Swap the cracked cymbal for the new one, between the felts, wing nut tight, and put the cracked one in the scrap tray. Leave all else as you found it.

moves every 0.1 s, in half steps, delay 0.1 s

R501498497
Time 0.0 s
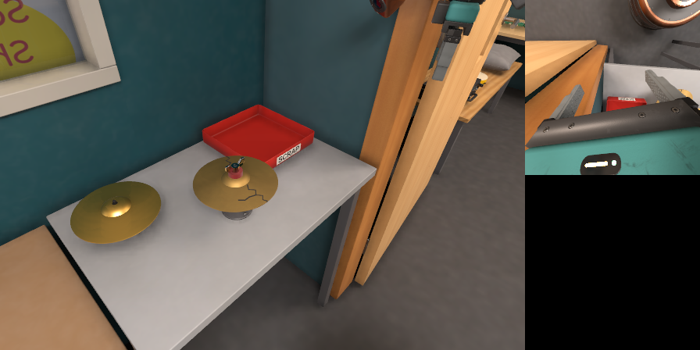C540 R600564413500600500455500411110

E492509
E473532
E445565
E417599
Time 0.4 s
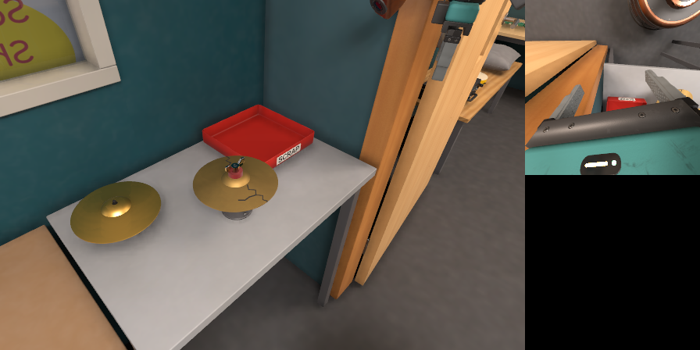C540 R600564413500600500455500411110

E394626
E382641
E381642
E392628
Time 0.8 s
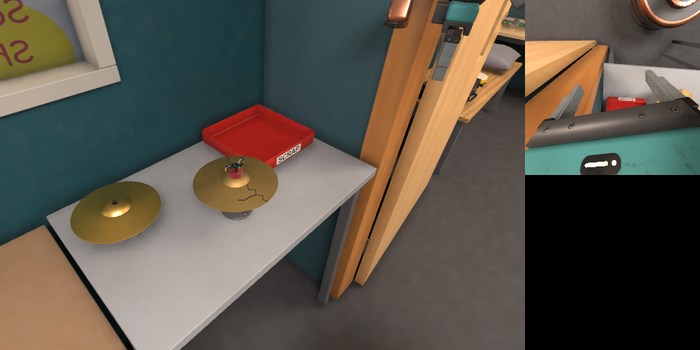C540 R600564413500600500455500411110

E414601
E445565
hold
hold
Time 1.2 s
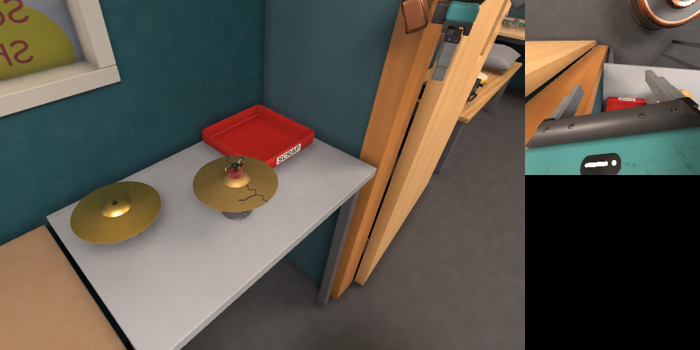C540 R600564413500600500455500411110

hold
hold
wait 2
R467502488500504500460
R431508479500508500460
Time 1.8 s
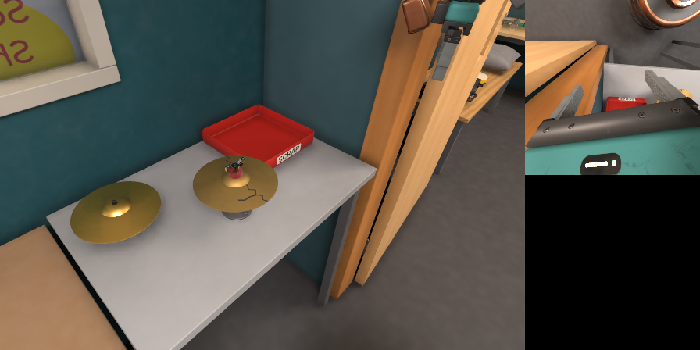C540 R600564413500600500455500411110

R395514470500510500460
R378518465501514502500
R369522464501518502500
R366524463501524502500
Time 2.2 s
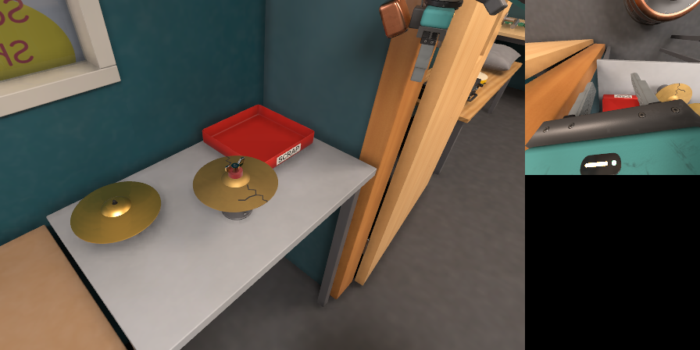C540 R586566409501600500451500413064

R364526465501530502500
R364532464501536502500
R365536466501544502500
R365540469500552500500
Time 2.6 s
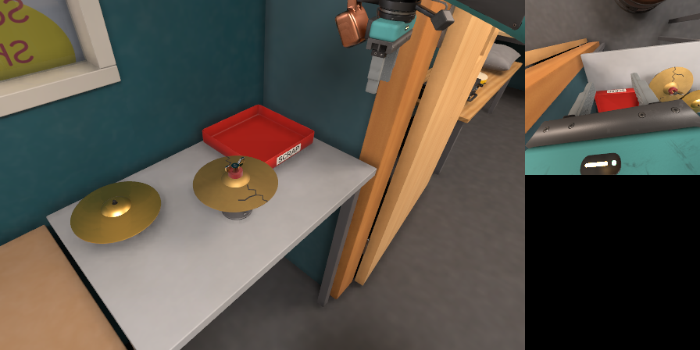C540 R564571404500600500438500422064

R366542471499560501500
R366546472499566501500
R369548472500570503500
R368548471502570501500
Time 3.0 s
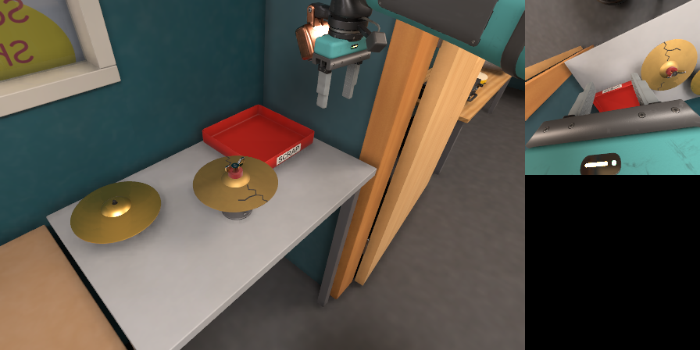C540 R541578399501600500416501445064

R368548472502572501500
R367548471501572503500
R368550473499572502500
R369550471500572502500
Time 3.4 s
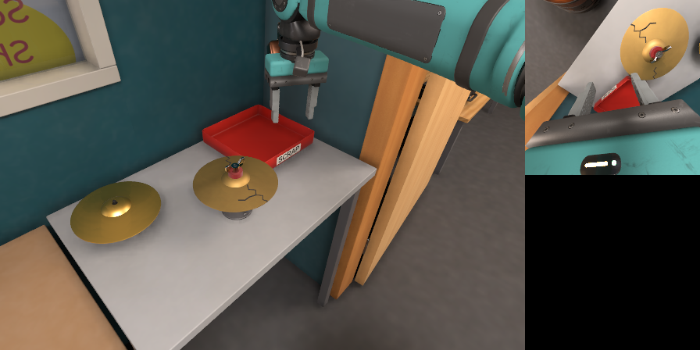C540 R519586395501600500401501483064

R372550473500570502500
R379552474500568502500
R408556480500556502500
R441558485500542500500
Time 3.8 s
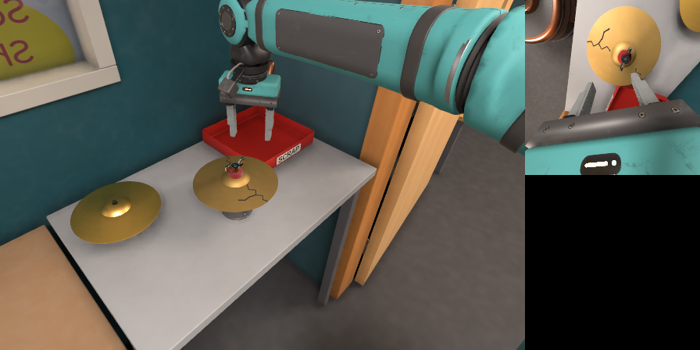C540 R498595391500600500403500523064

R474542492500526500500
hold
hold
hold
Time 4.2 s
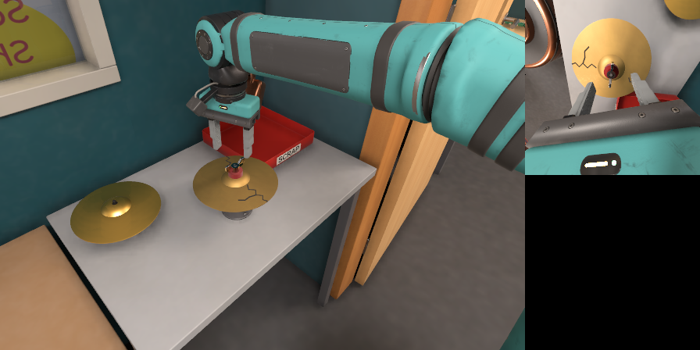C540 R491603390501600500409501542064

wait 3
R500496496
hold
hold
R501496497
hold
hold
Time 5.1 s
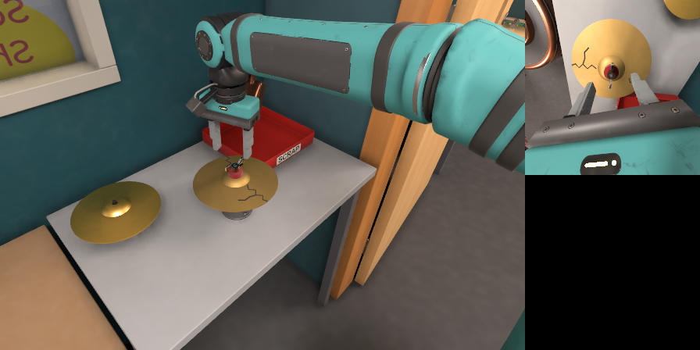C540 R491603389501600500409501542064

R506524499
R510548498
R510564498
R507560497
R504540498
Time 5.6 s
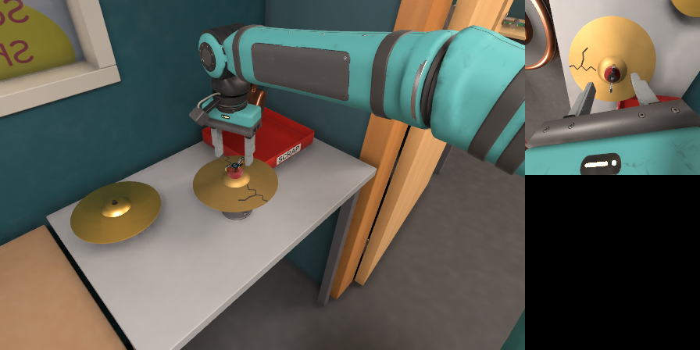C540 R492609389501600500409501542064

hold
hold
R501498497
hold
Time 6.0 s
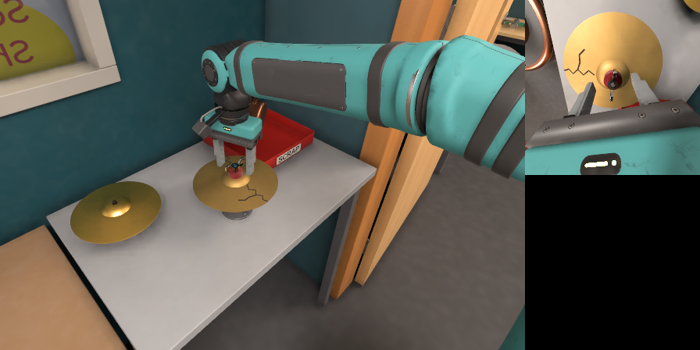C540 R492614389501600500409501542064

hold
R501496497500500500460
R501496497500500500460
R501498497500500500460
R501498497500500500463
hold
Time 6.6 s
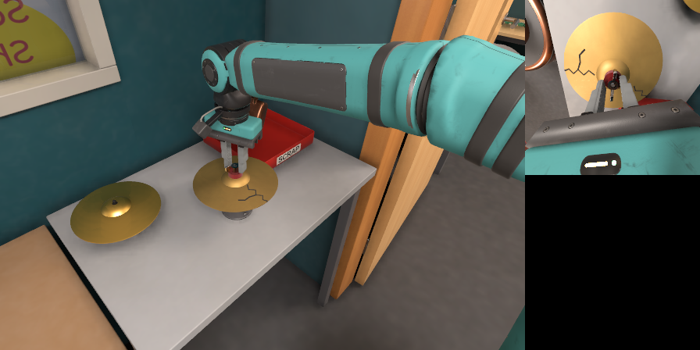C540 R492614389500600500409501542019

hold
R501498497500488500500
R502500499500468500500
R500500500500438500500
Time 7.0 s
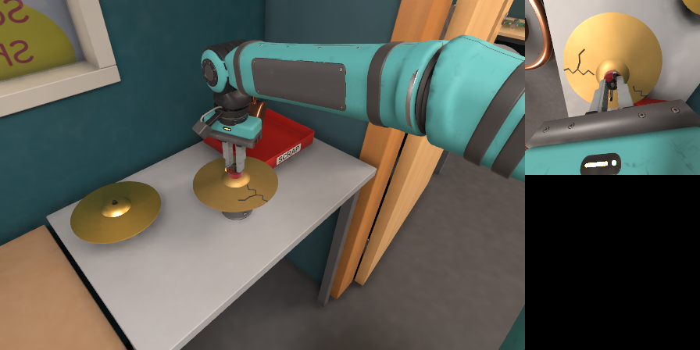C540 R492614390500600500408500539017

R500500500500406500500
R500500500500382500500
R500500500500368500500
R500500500500364500500
